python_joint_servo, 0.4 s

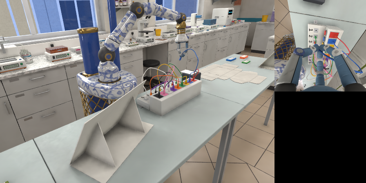R joints -70 35 -2 73 -8 73 92, 297 487 268, 15 -6 -99, 92 -36 16, 3, tips 0 -12 146, 8 1 148, -8 4 147. Torso joints 584. Base. Camera 1071 -592 593, -70 58 -42, 65 76 -4
arm.servo_j([-1.220, 0.605, -0.042, 1.277, -0.148, 1.266, 1.605])
arm.gripper.move(0.003)
arm.move_thumb(0.000, -0.012, 0.146)
arm.move_index(0.008, 0.001, 0.148)
arm.move_middle(-0.008, 0.004, 0.147)
torso.move(0.584)
base.move(0.000, 0.000, 0.000)

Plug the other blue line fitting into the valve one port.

arm.servo_j([-1.220, 0.609, -0.041, 1.292, -0.148, 1.242, 1.606])
arm.gripper.move(0.000)
arm.move_thumb(0.000, -0.007, 0.144)
arm.move_index(0.006, 0.000, 0.147)
arm.move_middle(-0.005, -0.001, 0.145)
